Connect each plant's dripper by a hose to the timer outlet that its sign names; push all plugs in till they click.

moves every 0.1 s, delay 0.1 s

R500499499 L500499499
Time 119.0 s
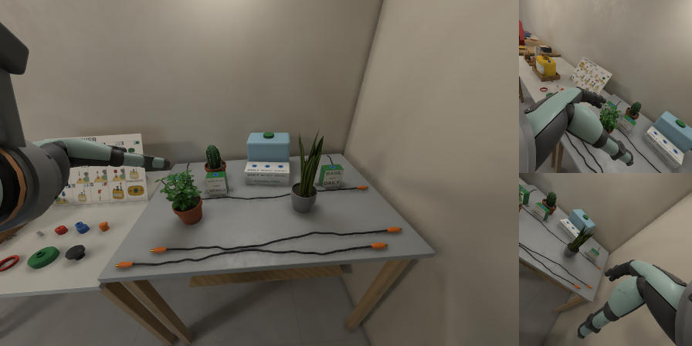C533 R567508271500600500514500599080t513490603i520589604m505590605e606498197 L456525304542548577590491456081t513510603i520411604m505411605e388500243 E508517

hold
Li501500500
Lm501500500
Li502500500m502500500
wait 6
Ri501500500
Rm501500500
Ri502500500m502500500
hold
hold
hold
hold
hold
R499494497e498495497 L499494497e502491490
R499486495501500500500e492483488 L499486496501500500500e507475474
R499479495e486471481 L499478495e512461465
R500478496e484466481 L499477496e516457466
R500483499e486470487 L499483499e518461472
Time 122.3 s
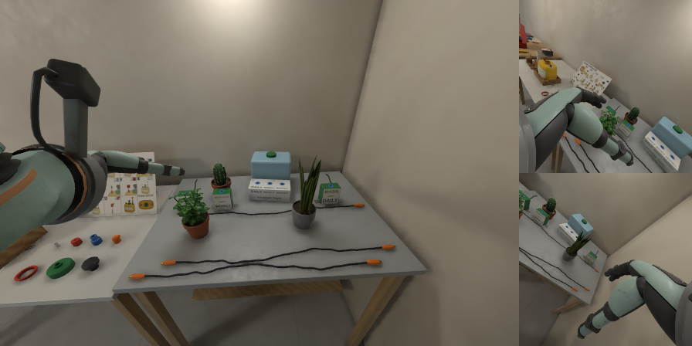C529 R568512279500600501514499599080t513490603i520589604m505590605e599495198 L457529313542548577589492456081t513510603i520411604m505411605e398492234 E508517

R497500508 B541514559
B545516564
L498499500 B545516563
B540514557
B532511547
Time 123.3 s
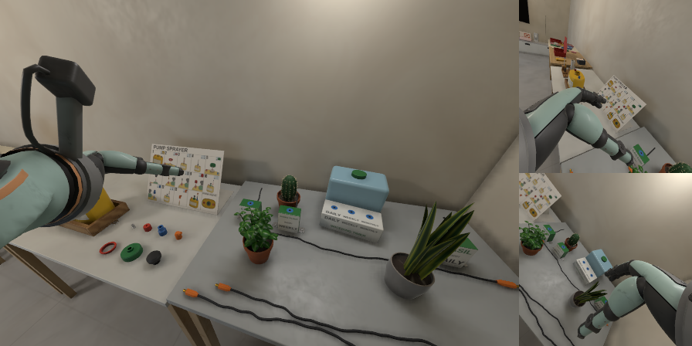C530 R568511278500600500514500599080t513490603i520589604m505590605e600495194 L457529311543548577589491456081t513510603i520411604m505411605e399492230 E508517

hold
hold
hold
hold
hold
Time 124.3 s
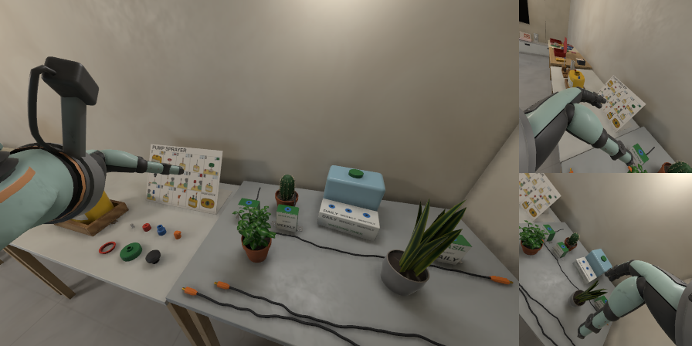C530 R567512280500600500513500599080t513490603i520589604m505590605e600495197 L456529312541548577590491457081t513510603i520411604m505411605e399491230 E507518

E415557
E422553
E448535
hold
hold
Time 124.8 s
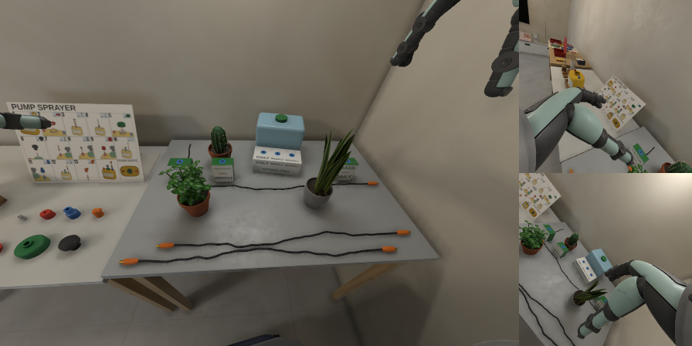C545 R544507304500600500476500597080t513490603i520589604m505590605e604490238 L428524293511548587599491492081t513510603i520411604m505411605e404487197 E486532

hold
hold
hold
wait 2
R500501501500499500500
R499507506500496499500
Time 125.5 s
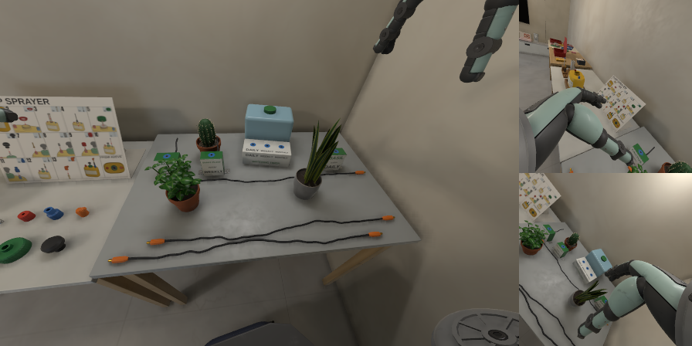C546 R541507305500600500473500596080t513490603i520589604m505590605e603490242 L426524291508548587600491496081t513510603i520411604m505411605e405486194 E484534

R498515512499491498500e509508524
R499524519499487497500e515516536
R501531524500484498500e519525541
R503535526502483501500e523536542
R508538527505483503500e527548538
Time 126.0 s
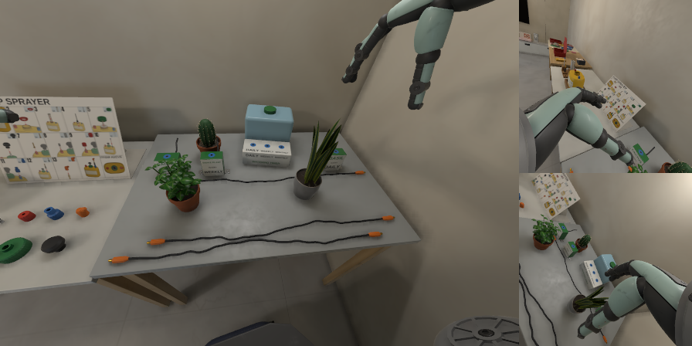C546 R541520316504600500452502588080t513490603i520589604m505590605e609497256 L426524291508548587600491496081t513510603i520411604m505411605e405486194 E484534

R515540527507485506500e530559530
R524539525510489507500e531566517
R536537523513495507500e530570500
R547534519514501506500e527567482
R558531514515507503500e523561466
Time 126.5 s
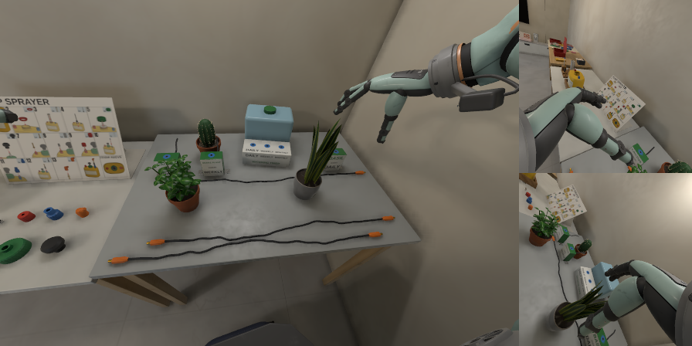C546 R554542331491598518437481575080t513490603i520589604m505590605e625530268 L426524291508548587600491496081t513510603i520411604m505411605e405486193 E484534

R565527507516512499500e517553454
R568523498514514495500e512541449
R565517491511515493500e506529450
R556511487509514492500e502517454
R543507487506512491500e500509464
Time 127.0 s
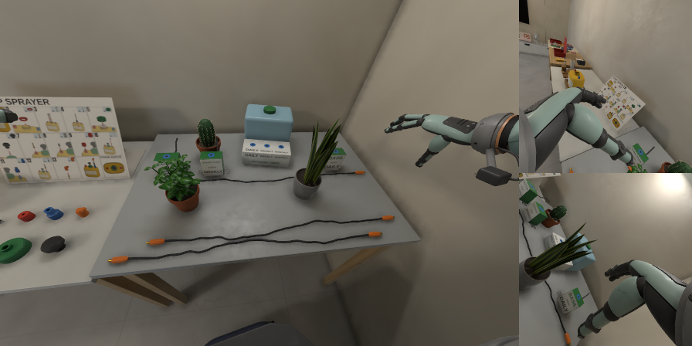C546 R590555333503590543453463580080t513490603i520589604m505590605e634557243 L426524291508548587600491496081t513510603i520411604m505411605e405486194 E484534

R528503490504508493500e499506477
R513501495502504497500e499502490
hold
hold
hold
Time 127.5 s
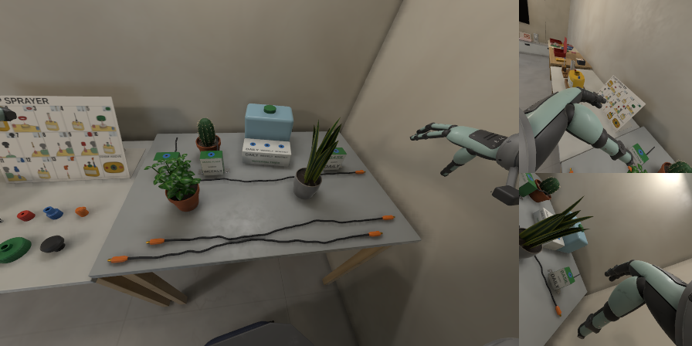C546 R602557330515587547458462583080t513490603i520589604m505590605e634560231 L426523291508548587600491496081t513510603i520411604m505411605e405486194 E484534

hold
hold
hold
R498497498
R498496497
hold
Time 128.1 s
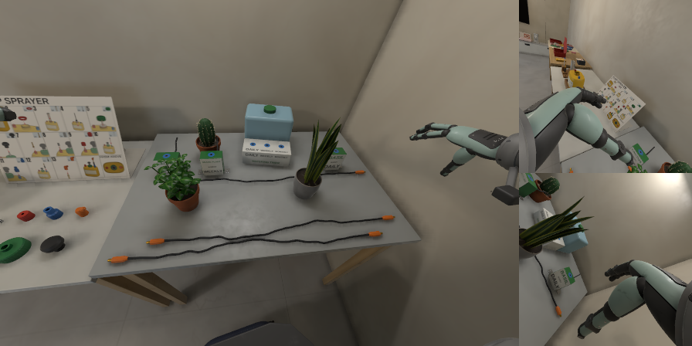C546 R601556329515587547458462583080t513490603i520589604m505590605e634560232 L426523291508548587600491496081t513510603i520411604m505411605e405486194 E484534

hold
hold
L500499499500500499500
L501501499500501496500
L503502499500502492500e496502498
R499498499 L505504499500503487500e495503496
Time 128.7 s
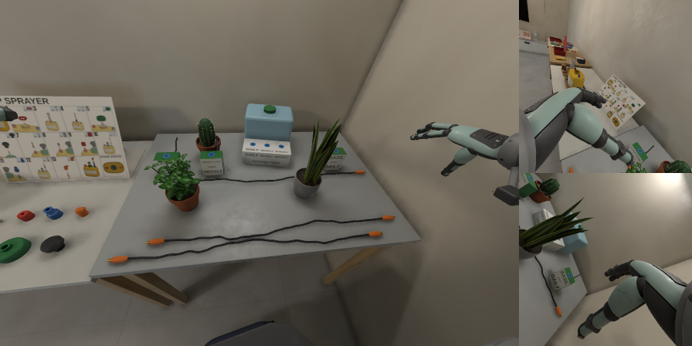C546 R601556329515587547458462583080t513490603i520589604m505590605e634560231 L426524291510548587599489495081t513510603i520411604m505411605e404487194 E484534

L509505498500504481500e491506496
L514505498501504475500e487510496
L519504499501505470500e485512496
L524500499501507464500e482515496
L528493497502508458500e479517496
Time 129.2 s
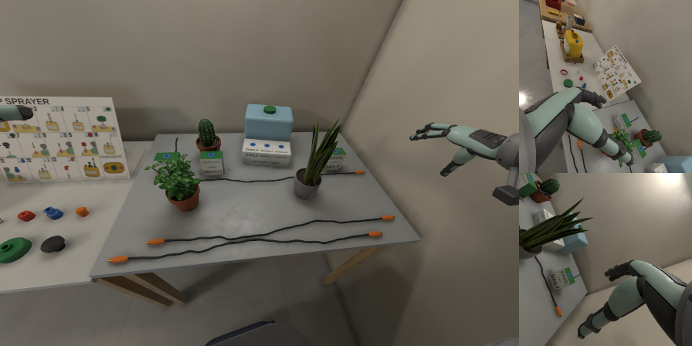C546 R601556329515587547458462583080t513490603i520589604m505590605e634560232 L434527291534538586586451488081t513510603i520411604m505411605e399491192 E484534

L531485496502508453500e477520497
L532475495502508447500e477523500
L530463495502507441500e475526502
L523451494501507436500e475528505
L511442494500507432500e474530508
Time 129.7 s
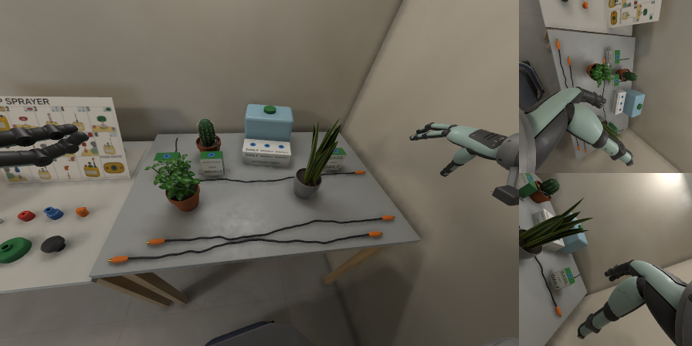C546 R601556329515587547458462583080t513490603i520589604m505590605e634560232 L452514290558486580508403478081t513510603i520411604m505411605e387502190 E484534

L496437495498507429500e475532512
L479437498496506427500
L462444504493505426500
L450457511490504425500
L442477519486503426500e483531528
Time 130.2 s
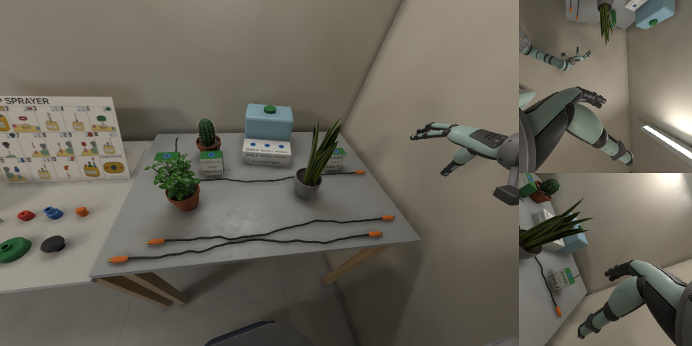C546 R601556329515587547458462583080t513490603i520589604m505590605e634560232 L445480290507440580405473487081t513510603i520411604m505411605e375518197 E484534

L440498526482502429500e485533534
L447520531478500433500e489528534
L458539533474498439500e495523537
L474553532471497446500e497522538
L490563527468497453500e500520540
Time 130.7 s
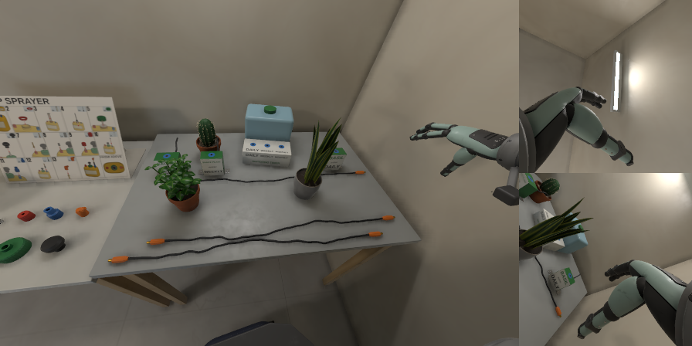C546 R601556329515587547458462583080t513490603i520589604m505590605e634560231 L414486306460503592447581474081t513510603i520411604m505411605e369533213 E484534

L504566518466496461500e504515540
L515564510465496470500e506510538
L522559502466498479500e509509537
L526552494468499486500e510507534
L526544489470500492500e512503532
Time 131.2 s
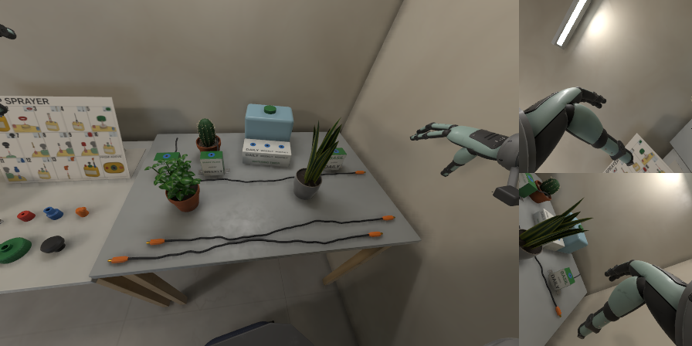C546 R601556329515587547458462583080t513490603i520589604m505590605e634560231 L418524314482576562504564423081t513510603i520411604m505411605e371541234 E484534

L524535486473501497500e513501530
L522527485477502501500e513502528
L519521486481504503500e513501524
L516515487485504504500e511499519
L512511489488504505500e510499516
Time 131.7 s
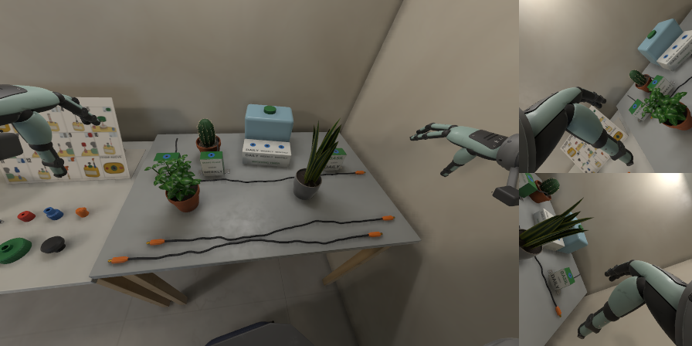C546 R601556329515587547458462583080t513490603i520589604m505590605e634560231 L430543307487596523506524403081t513510603i520411604m505411605e377542249 E484534

L509507491490504504500e509501514
L507504493493503503500e507502511
L504502495496502502500e505501507
L501500497
hold
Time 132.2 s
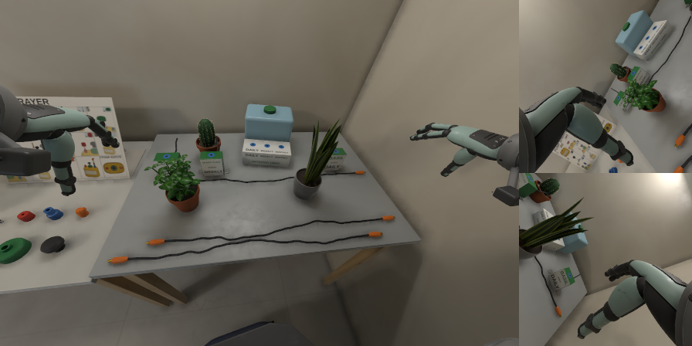C546 R601556329515587547458462583080t513490603i520589604m505590605e634560231 L436549302481598506498505400081t513510603i520411604m505411605e381542256 E484534

hold
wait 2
L499498498
L499497497
hold
hold
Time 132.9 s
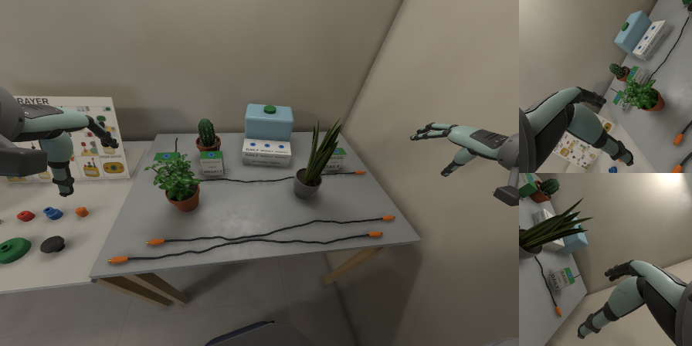C546 R601556329515587547458462583080t513490603i520589604m505590605e634560231 L436548301481598505497505400081t513510603i520411604m505411605e381541255 E484534

L499499499
R500498498t500502501i500495501m500498500 Lt500498501i500505501m500502500
R501494490498499500500t500507501i500490501m500492500 L498501499500501500500t500493501i500510501m500508500
R504490480497499500500t500512501i500486501m500488500 L496503499t500488501i500514501m500512500e498505497
R507486469497499500500t500512501i500488500m500488500 L494506499500501500500t500488501i500512500m500512500e495506493
R510483458497498501500i500489500m500488500 L491509499499502500500i500511500m500512500
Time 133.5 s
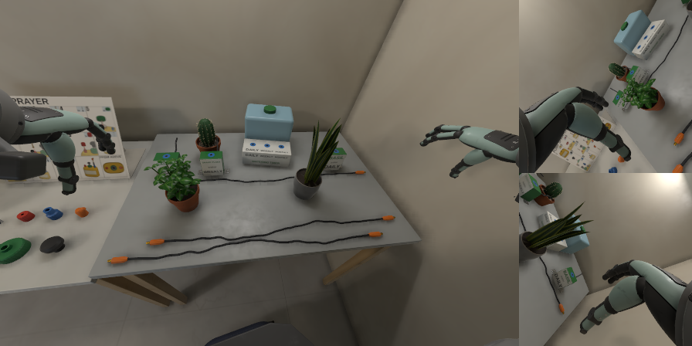C546 R603554323514588545457464583069t513497604i520577606m505580605e634560228 L435550302481598505496505400069t513503604i520423606m505420605e381542254 E484534

R512484452497497502500t500506499i500489500m500488500 L489511499499503499500t500494499i500511500m500512500
R512486451497497502500t500503498i500489500m500488500e491508467 L489513500500503499500t500497498i500511500m500512500
R513489451498497501500t500507499i500495500m500488500e488510468 L488515501500503499500t500493499i500505500m500512500
R514493450t500510500i500495500m500495500 L486518501499503499500t500490500i500505500m500505500
R514502450500498500500t500511500m500496500 L483522501499503499500t500489500m500504500
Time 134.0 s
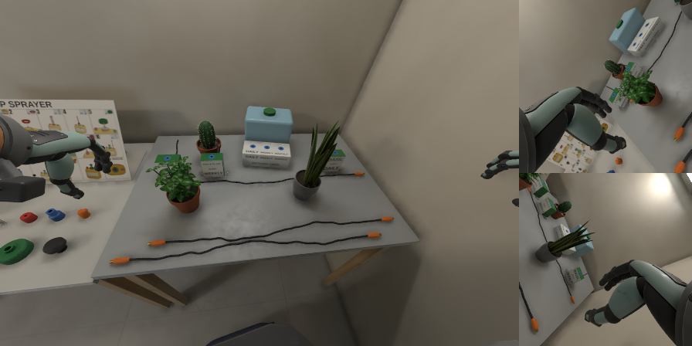C545 R609549298510590542454466582042t513508605i520563606m505562605e629565211 L429559303483598505491503400042t513492604i520437606m505438605e378555251 E484534

R514511453500497500500t500504499i500496499m500497499 L481525501500503499500t500496499i500504499m500503499e501543489
R514525461501497499500t501516497i499489498m500489497 L480529501500502499500t501483497i499511498m500511497e505548488
R513538472503498498500t500503500i500499500m500499500 L480531501499502499500t500497500i500501500m500501500e508547485
R510545485504499498500t500509499i500497500m500497500 L482530501t500491499i500503500m500503500e512543483
R507549495503499497500t499497501i501505500m500505501 L485529500500500499500t499504501i501495501m500495502e514540484
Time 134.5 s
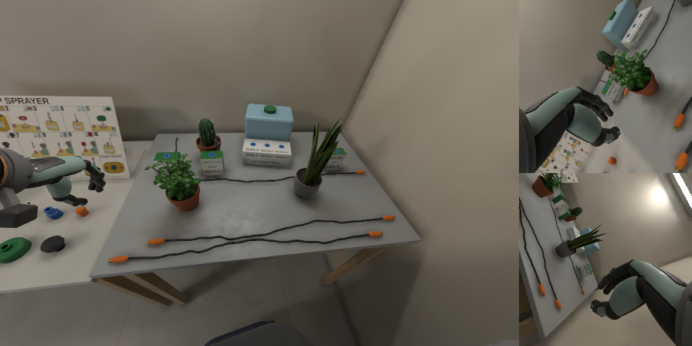C546 R617561277510588547450464579021t513522604i519556605m505556604e614581195 L419574304486599504486502401021t513478604i519444605m505444604e380577243 E484534

R505550503503499497500i500503501m500503501 L488526499m500497501e515535486
R503549510502500497500 L491525499e515530488
R502546517501501497500i500502500e470539526 L494523499e516526489
R501544522500501497500e473534531 L498522499500499501500e516523490
R499539529498502497500e479527533 L504520498500498501500e515519492
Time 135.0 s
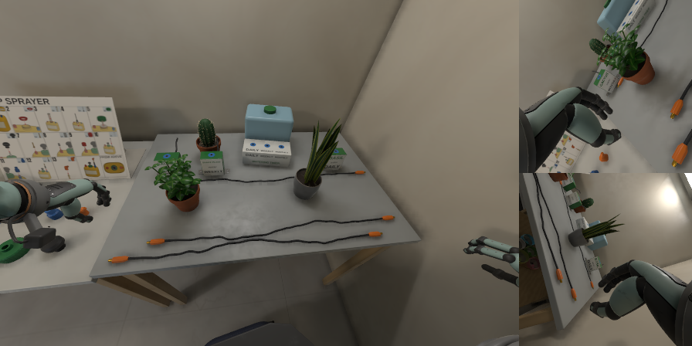C546 R619589283514585551448462577027t512520604i520559605m505559605e595607204 L413589304487599504486503401027t512481604i520441605m505441605e388596235 E484534

R498533535495503498500t500499500e487521536 L510517498501497501500e514517494
R496523542492503499500e500513539 L517514498501497501500e513514498
R495514547490504499500e513505541 L524513497501497502500e513511502
R494506550488505500500e524497542 L529512496501496503500e514510505
R493501551486505501500e531489545 L533512496501496503500e516510507
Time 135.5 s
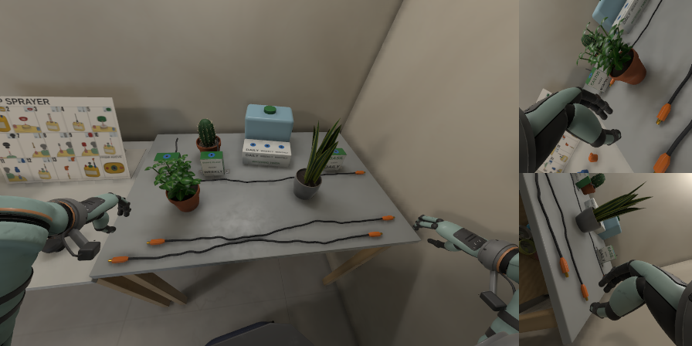C546 R617604306519590538451475584028t512519604i520560605m505559605e591617224 L422599303484599505492504400028t512481604i520441605m505441605e396605232 E484534

R494503546486504501500e527487542 L531516497501496502500
R495508538487504501500e519488537 L527521497501497502500
R496511523491503501500e507494524 L518521497501498501500
R498511509495501500500e497501511 L507517497500499500500
R499506502e496502504 L501510498
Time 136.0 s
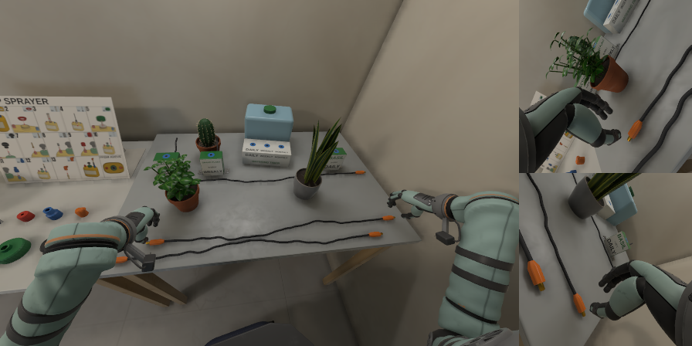C546 R614609325519597515457494590028t512519604i520560605m505559605e602612244 L436609301479598505498505400028t512481604i520441605m505441605e405611232 E484534

hold
R500499499 L500499499
L500498499
hold
hold
hold
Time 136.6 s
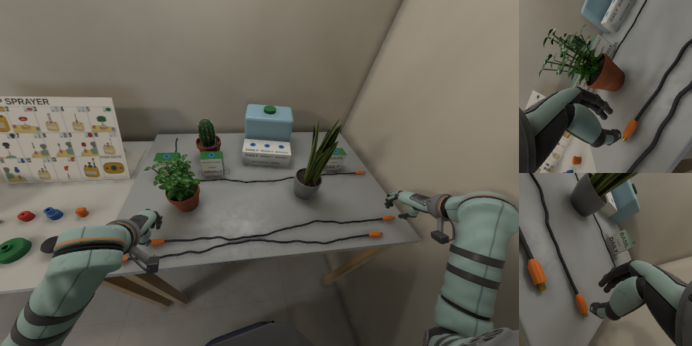C546 R614611326519597515457495590028t512519604i520560605m505559605e601613245 L436611302480598505498505400028t512481604i520441605m505441605e405612231 E484534

hold
R500498499
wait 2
R499506498 L502507500
R498515498 L504516500
R498521500 L503522500501501500500
R499523500e480511500 L502524500
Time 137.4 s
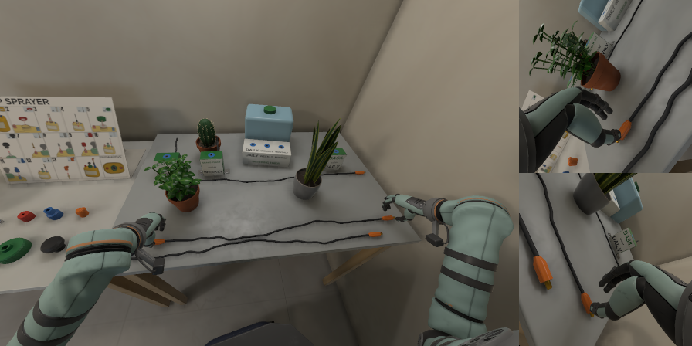C546 R614616326519597515457495590028t512519604i520560605m505559605e598615244 L437616302480598505498505400028t512481604i520441605m505441605e404612229 E484534

R500519500 L500519500
R500513500 L499513499
R500506500 L499506499
hold
R500499499
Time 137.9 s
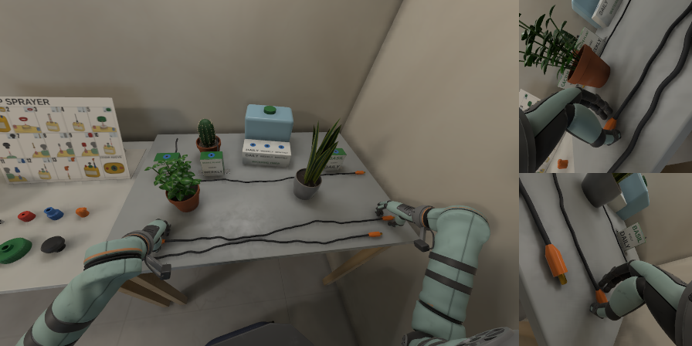C546 R614624326519597515457495590028t512519604i520560605m505559605e591618243 L437624302480598506497505400027t512481604i520441605m505441605e402613224 E484534

hold
Rt500502500i500498500m500497499 Lt501498501i500503500m500503500
Rt500504500i500496500m500496499 L499500499t501497500i500502500m500502500
R501499500m500495500 Lt501491498i499505499m500505498
Rt500504500i500496500m500496500 Lt502483495i499509498m500508497
Rt500504500i500496500m500496500 Lt502478493i498511497m500511496
Ri500496500m500495500 Lt501486496i499507498m500507498
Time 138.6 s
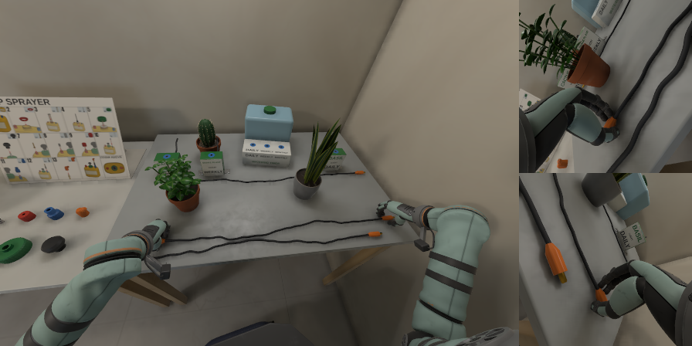C546 R614624326519597515457495590020t512522604i520556605m505555605e592618244 L437624302480598506497505400015t513473603i520446605m505446604e402612224 E484534

Rt501504500i500496500 Lt501488496i499507498m499507498
Rt501504500i500496500m500496500 Lt501487495i499508497m499507497
Rt500504500i500495500m501500500 Lt500491497i500506498m499506498
Rt500499500i500495500m500501500
Rt500502500i500499500m500499500 Lt501490497
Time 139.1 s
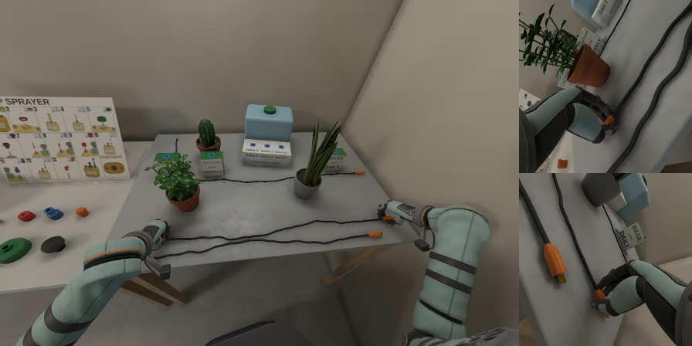C546 R614624326519597515457495590013t512526605i520552606m506551605e592618243 L437625302480598506497505400009t514470603i519448604m505447604e402612224 E484534

Rt501510497i499496498m499494498 Li499506499m500506498
Rt502519493i498492496m499490496
Rt503523491i498489496m499489495 Lt501487496i499508498m500507498
Rt503523491i498489496m499489495 Lt501485494i499509497m500509497
Rt502520493i499490497 Lt501482493i499510497m500510497
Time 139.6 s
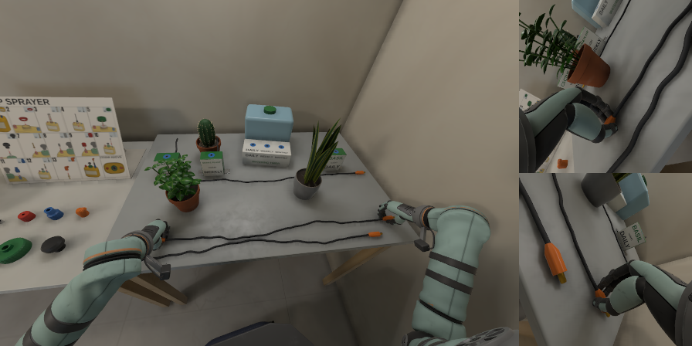C546 R614624326519597515457495590009t513528604i520550605m505550605e592618243 L437624302480598506497505400010t514470603i520448605m505448604e402612224 E484534

Rt502522491i498489496 Lm500510496
Rm500489495 Li498510497
Ri498488496 Lt502481492i498511496m499511495
R500497499500501501500 L499498499500500499500
R500489499501502503500 L498489499501499497500
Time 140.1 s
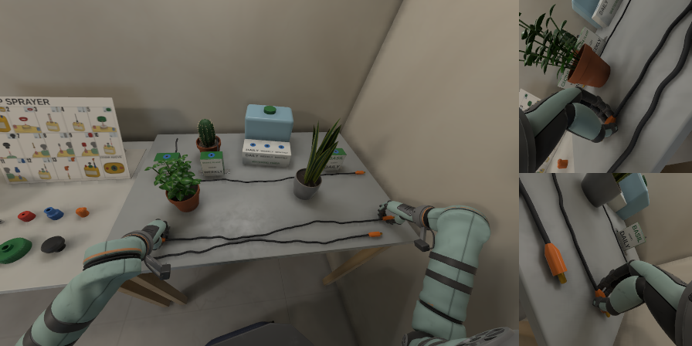C546 R614624326519597515457495590009t513528604i520550605m504549605e592618243 L437624302480598506497505400009t514470603i520449605m505448605e402612224 E484534

R498480499502503506500t502520492i498490496 L497477499503497495500t501484494i498509497m500509497
R495472499501504509500t502516494i498492497m500491496e514492506 L493464500505495492500t501487496i498508498m500507498
R492469499499504512500e519489507 L489455500505495489500
R488471500497504513500t502518494i499491497e522486506 L486451501505495487500t501485495i499509497m500509497e492490515
R484474500495504514500t502520492i499490496m500490495e521485505 L483450502505495486500t501482493i499510496m500510496
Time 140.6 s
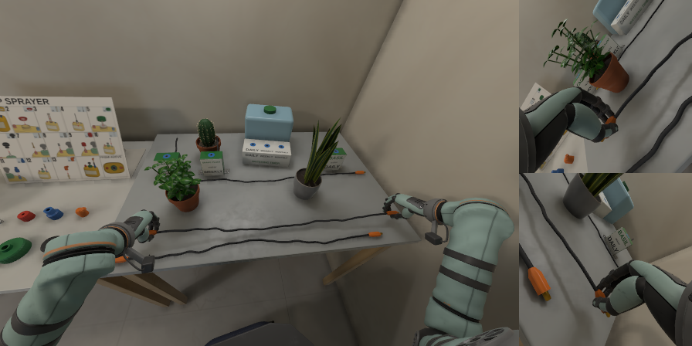C546 R612613326506599515464489592009t512528604i519550605m504549605e598615245 L434610303492599511504511401009t514471604i519449605m505449605e402611226 E484534

R480477499495503515500t503522491i498489496m500489495 L482450503504495485500t502479492i499511496m500511495
R477481499494502516500t503523491i498488496m500488495 L481451503504495485500t502478491i498512496
R473484499493502516500 L481453502504495484500m499511495
R469486498493502516500 L482454502504495483500m498512495e483478510
R466488497493502516500e505495505 L484456502504495484500e487480510
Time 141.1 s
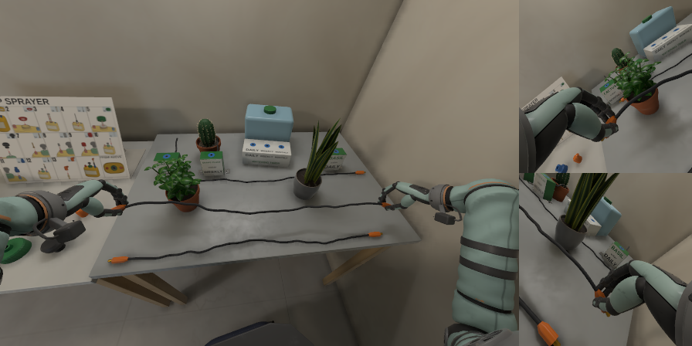C546 R599602326479598503472491596009t512528604i521549606m505549606e609606246 L425583305519596519518516403008t514471604i520450605m506449605e392600234 E484534

R464489497493502516500e501498505 L485459502504495484500e488482508
R460492497493502516500t503524490m499487494e498501505 L487462502504494484500e491485506
R457494496493502515500e494505504 L490464502505493485500e494487506
R455495495494503515500e490509504 L493468502505492485500e496490506
R453496495495503515500e485513504 L495470503505492485500e498493507
